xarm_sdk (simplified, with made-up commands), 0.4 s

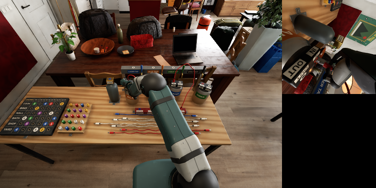R 781 263 249, 90 -27 -35, 29 96 0, 1, tips 18 36 105, 18 60 107, 6 45 63. Base. Camera 18 172 949, 65 -1 -76, -1 -100 0
arm.set_servo_cartesian([780.6, 262.6, 248.6, -179.8, 69.5, 163.6])
arm.set_gripper_position(9)
arm.move_thumb(18.3, 36.2, 104.8)
arm.move_index(18.3, 59.7, 106.6)
arm.move_middle(6.3, 44.8, 62.7)
base.move(0.0, 0.0, 0.0)

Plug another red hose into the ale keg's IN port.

arm.set_servo_cartesian([779.5, 262.8, 246.8, -179.9, 69.6, 163.5])
arm.set_gripper_position(0)
arm.move_thumb(20.2, 56.5, 92.4)
arm.move_index(23.2, 37.9, 91.6)
arm.move_middle(6.3, 44.8, 63.1)
